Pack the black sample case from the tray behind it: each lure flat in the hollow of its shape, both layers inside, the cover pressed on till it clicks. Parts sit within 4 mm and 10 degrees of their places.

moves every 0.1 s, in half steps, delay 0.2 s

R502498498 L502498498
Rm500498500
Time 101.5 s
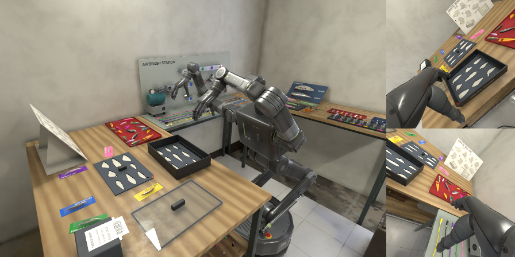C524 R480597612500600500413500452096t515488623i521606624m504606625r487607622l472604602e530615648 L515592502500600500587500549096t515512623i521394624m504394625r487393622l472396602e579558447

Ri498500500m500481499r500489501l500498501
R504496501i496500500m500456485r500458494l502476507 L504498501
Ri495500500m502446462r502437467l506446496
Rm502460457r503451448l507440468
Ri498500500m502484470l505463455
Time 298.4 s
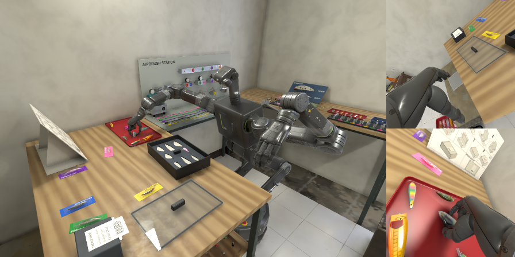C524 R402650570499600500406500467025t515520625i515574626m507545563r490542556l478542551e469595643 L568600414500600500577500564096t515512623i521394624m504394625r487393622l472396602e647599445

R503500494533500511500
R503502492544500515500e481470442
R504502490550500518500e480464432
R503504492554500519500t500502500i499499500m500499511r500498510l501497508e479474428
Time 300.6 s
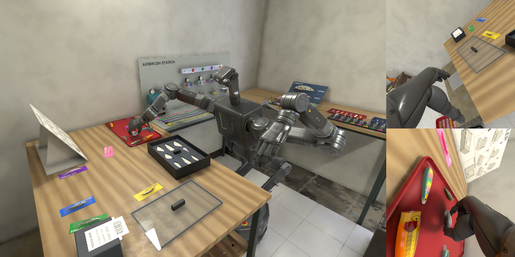C524 R402647568482584551406500467017t515526624i516571625m507544568r490541561l478541555e463590626 L568600414500600500577500564096t515512623i521394624m504394625r487393622l472396602e647599445

R503472496437500478500
R503478496437500478500
R503482496437500478500
R503488496439500478500
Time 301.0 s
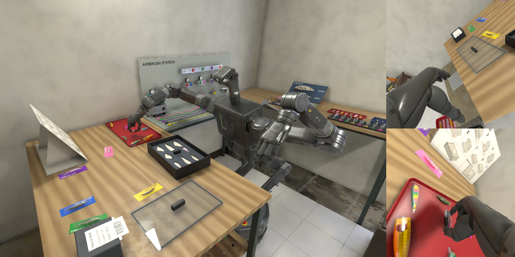C524 R403641565496599512406500467017t515526624i516571625m507544568r490541561l478541555e467594639 L569600414500600500577500564096t515512623i521394624m504394625r487393622l472396602e647600445

R503492496439500478500
R505496497437500478500t500505499i500494499r500500499l500500499
R505500497437500478500t500504499i500495499m500500499
R505502495437500478500t500505499i500494499
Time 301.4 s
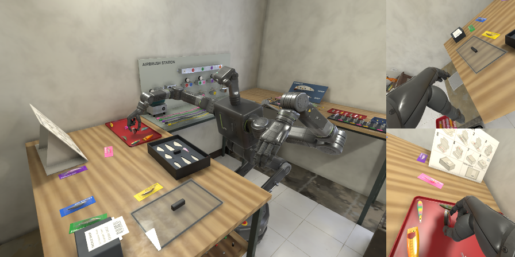C524 R404639562512593464406500467017t515526624i516571625m507544568r490541560l478541555e471602649 L568600414500600500577500564096t515512623i521394624m504394625r487393622l472396602e647600445

R503506494437500478500t500506499e514534525
R503510496439500478500t500505499m500500499r500501499
R502512498444500481500t500504499i501496499
R502510502454502483500t500505499i501495499
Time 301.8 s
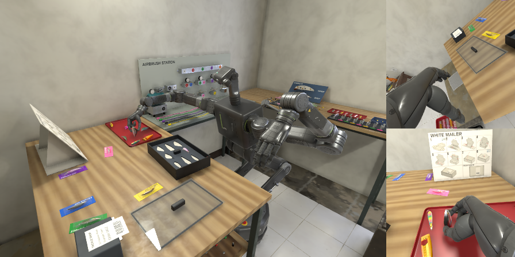C524 R405639560523571433406500467017t515526624i515570625m507544567r490541560l478541554e475609654 L568600415500600500577500564096t515512623i521394624m504394625r487393622l472396602e647600445

R498506512473502490500t500504499i501496499
R495504521m500500501r500499501
R494502525
R492504527t500504500l501500501
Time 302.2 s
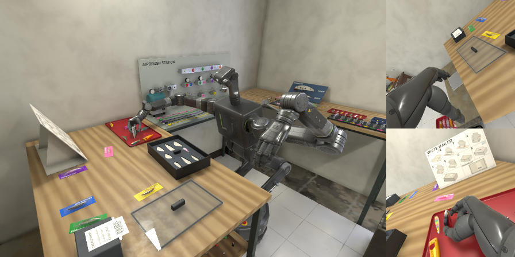C524 R405641561528549417405500468017t514525624i515570625m507544566r490542559l478541554e476614656 L568600415500600500577500564096t515512623i521394624m504394625r487393622l472396602e647600445

R491504529
R491506531
R491504531
R491508529
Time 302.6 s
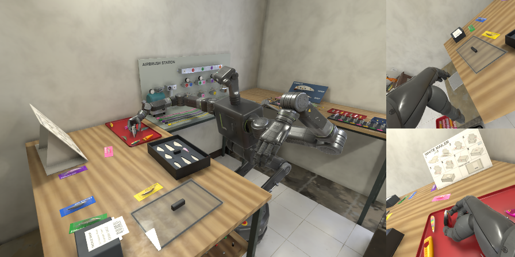C524 R403642567528549417405500468017t514525625i516570625m507544567r490541560l479541555e477615657 L568600415500600500577500564096t515512623i521394624m504394625r487393622l472396602e647600445

R491510529
R494510527
R494510523
R496508515t501503500i500498500m500500501
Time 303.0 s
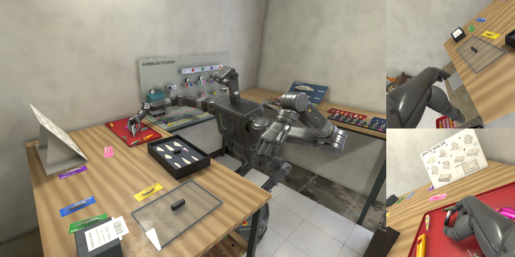C524 R401644572528549417405500468017t514525625i516570625m507544567r490541560l479541555e478616658 L568600415500600500577500564096t515512623i521394624m504394625r487393622l472396602e647600445

R499506508t500501500i500499500m500500501
Rt500499500i500501500m500500499
Rt500498500i500501500m500500499
Rt500498500i500502500
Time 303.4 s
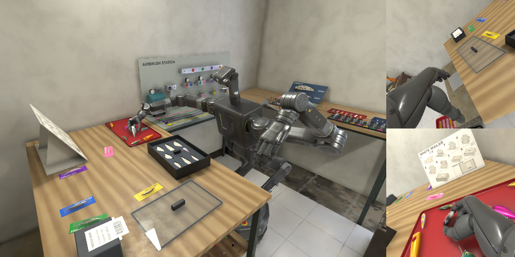C524 R400646574528549417405500468017t515525625i515571625m507544568r490541560l479541555e478617658 L568600415500600500577500564096t515512623i521394624m504394625r487393622l472396602e647600445

Rt500497500i500503500
Rt500493500i500505500m500500502r500500501l500500501
Rt500494500i500503500m500500504r500499503l500500502
Rm500500505r500498503
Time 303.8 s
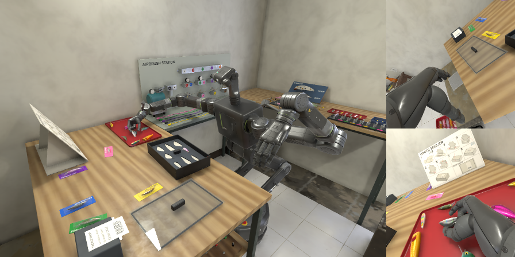C524 R400646574528549417405500468022t514522625i515574625m507544567r490541560l479541555e478617658 L568600415500600500577500564096t515512623i521394624m504394625r487393622l472396602e647600445

Rm499500504r500499503l500500502
Rt501500500m499500503
Rr500500502l500500501
Rl500499501
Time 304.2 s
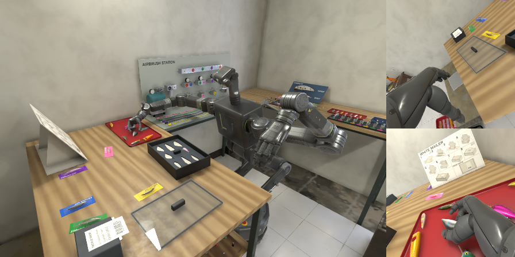C524 R400646574528549417405500468028t514517625i515576625m506544573r490540564l479541557e478617658 L568600415500600500577500564096t515512623i521394624m504394625r487393622l472396602e647600445

Rr500501502
Rm500500501l500499501
hold
hold
Rl501500501
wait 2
R496490512504500503500
R492482523512500504500
R494476523529500511500
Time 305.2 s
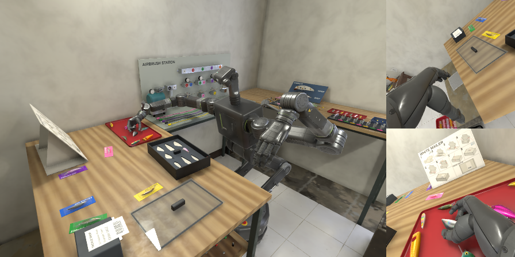C524 R400646574528549418405500468028t515517625i515576625m506544574r490541567l479539560e478617658 L568600415500600500577500564096t515512623i521394624m504394625r487393622l472396602e647600445

R498476514546498515500
R501474506556498519500e497462495
R500476502559500522500
R500478498559500522500
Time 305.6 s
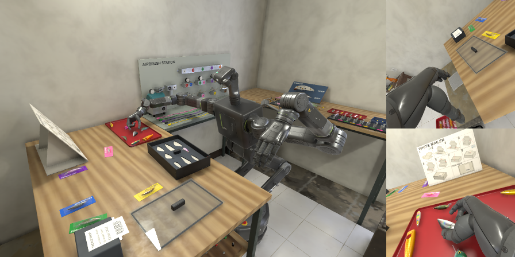C524 R399643579524568431406500467028t515517625i515576625m506544574r490541567l479539560e478611658 L568600415500600500577500564096t515512623i521394624m504394625r487393622l472396602e647600445

R500482498559500522500
R502482498559500522500
R503478496557500521500
R503476494553500521500
